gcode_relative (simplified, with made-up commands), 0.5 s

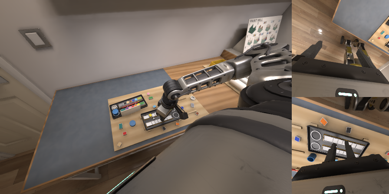R 259 -269 63, 0 0 -100, -25 97 0, 28. L 300 300 321, 0 0 -100, 0 -100 0, 110. Base. Head -34 50. Camera 104 -43 533, 53 -36 -77, -56 -83 0

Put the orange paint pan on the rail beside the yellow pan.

T1 G91 G1 X-38.5 Y-26.7 Z-5.2 A-0.4 B-0.1 C-20.7 S27.8
